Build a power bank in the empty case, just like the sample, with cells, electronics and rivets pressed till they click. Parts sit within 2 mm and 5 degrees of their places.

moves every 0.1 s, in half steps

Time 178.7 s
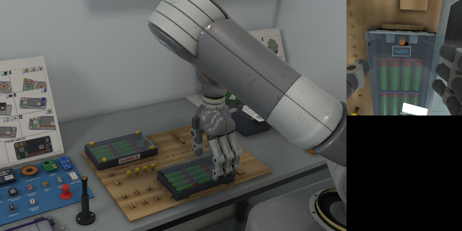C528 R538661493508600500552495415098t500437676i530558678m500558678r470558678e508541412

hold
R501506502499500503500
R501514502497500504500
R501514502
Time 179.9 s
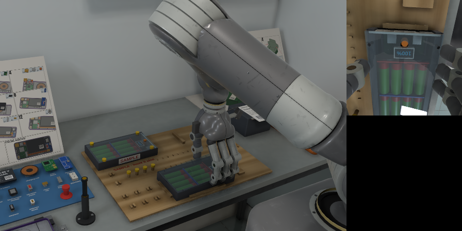C528 R538664493505600500552498415098t500437676i530558678m500558678r470558678e508542414

hold
Rt500513500i500494500m500493500r500493500
Rt500504500i500498500m500498500r500498500
Rt500499500i500501500m500501500r500501500
Rt500498500i500502500m500502500r500502500
Rt500497500i500503500m500503500r500503500
Rt500496500i500504500m500504500r500504500
Rm500504500r500504500
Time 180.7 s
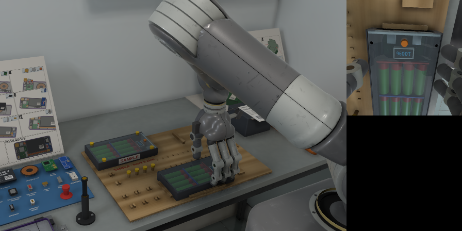C528 R538665493505600500552498415104t500434676i530561678m500561678r470561678e508542414

Rt500498500i500503500
Rt500501500
Rt500501500
hold
R500498500
R500496500
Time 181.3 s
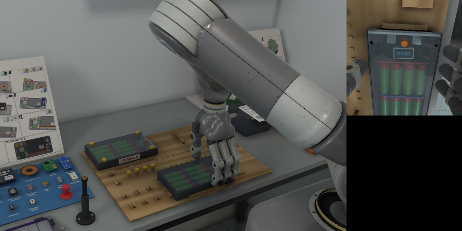C528 R538664493505600500552498415107t500433676i530564678m500564678r470564678e508542414

R500484500
R500474500
R500474500
R500480500
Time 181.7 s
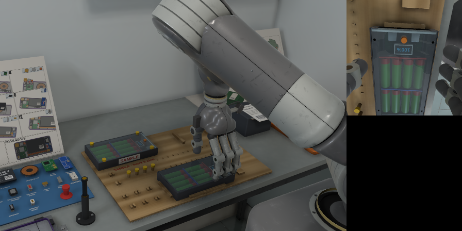C528 R538659493505600500552498415107t500433676i530564678m500564678r470564678e509539412

R500486500
R500492500
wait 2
Ri500501500m500501500r500501500
Rt500496501i500510500m500505500r500510500
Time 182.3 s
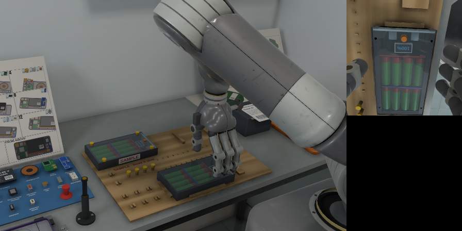C528 R538658493505600500552498415107t500433676i530564678m500564678r470564678e510538411

Rt500488502i500525497m500513501r500525497
Rt500482502i500545489m500521501r500545489
Rt500479499i500545484m500521499r500545484
Rt500486499i500531485m500514499r500532485
